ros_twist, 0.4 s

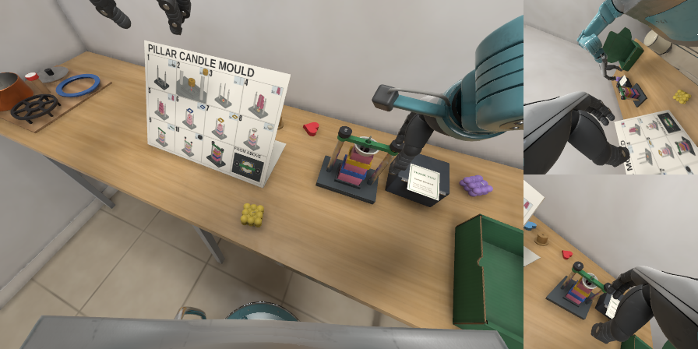R 394 -230 246, 1 1 -100, 86 -51 0, 59, tips 15 10 124, 21 84 125, 4 84 125. L 451 152 419, 46 -3 -89, 7 100 0, 54, tips 15 -12 124, 21 -81 125, 4 -82 125. Base. Head 2 54. Camera 145 2 521, 58 2 -81, 3 -100 0

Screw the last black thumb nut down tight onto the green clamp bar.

right_twist: {linear: {x: -0.004, y: -0.001, z: 0.001}, angular: {x: 0.00, y: 0.01, z: 0.01}}
right_gripper: {position: 0.059}
right_thumb: {thumb_x: 0.000, thumb_y: 0.000, thumb_z: 0.000}
right_index: {index_x: 0.000, index_y: 0.000, index_z: 0.000}
right_middle: {middle_x: 0.000, middle_y: 0.000, middle_z: 0.000}
left_twist: {linear: {x: 0.000, y: 0.000, z: 0.000}, angular: {x: 0.00, y: 0.00, z: 0.00}}
left_gripper: {position: 0.054}
left_thumb: {thumb_x: 0.000, thumb_y: 0.000, thumb_z: 0.000}
left_index: {index_x: 0.000, index_y: 0.000, index_z: 0.000}
left_middle: {middle_x: 0.000, middle_y: 0.000, middle_z: 0.000}
cmd_vel: {linear: {x: 0.000, y: 0.000}, angular: {z: 0.000}}
head: {pan: 0.00, tilt: 0.00}
